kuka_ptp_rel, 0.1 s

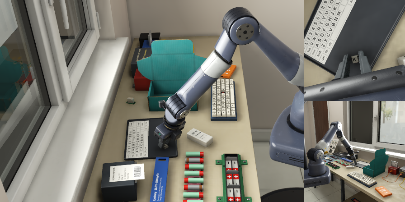R joints -36 52 84 -35 34 82, 531 259 22, 38 -12 -92, -31 -95 0, 23. Torso joints 452. Base. Camera -133 1373 1057, 45 -71 -54, -87 -48 -9

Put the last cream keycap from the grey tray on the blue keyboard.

GRIP(12.0)
